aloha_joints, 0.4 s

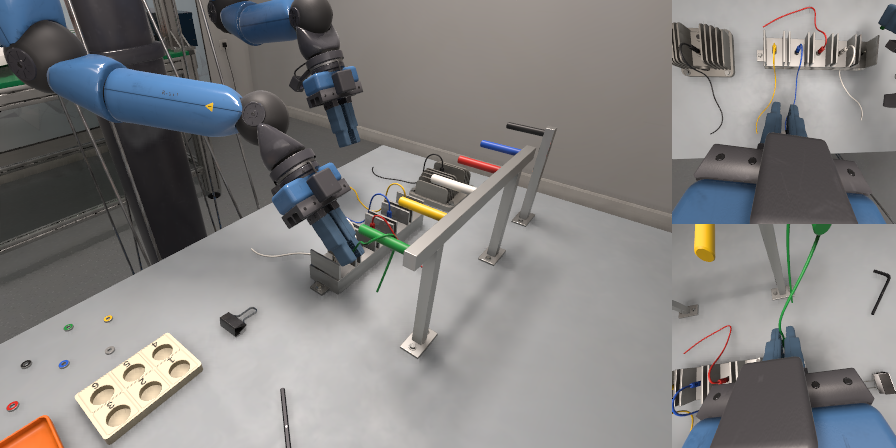R joints -28 0 84 -29 -46 43, 544 -60 86, 71 -2 -71, -4 -100 -1, 8. L joints -12 -24 123 0 -72 0, 381 152 147, 45 -9 -89, -21 -98 0, 12. Torso joints 816. Base. Camera 799 -399 424, -52 64 -56, 78 63 -1
[-0.211, -0.420, 2.146, -0.002, -1.253, 0.000, 0.13, -0.483, -0.007, 1.464, -0.506, -0.808, 0.757, 0.08, 0.816, 0.000, 0.000, 0.000]

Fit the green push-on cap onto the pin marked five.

[-0.211, -0.419, 2.146, -0.002, -1.253, -0.001, 0.12, -0.573, -0.047, 1.480, -0.580, -0.836, 0.876, 0.00, 0.816, 0.000, 0.000, 0.000]
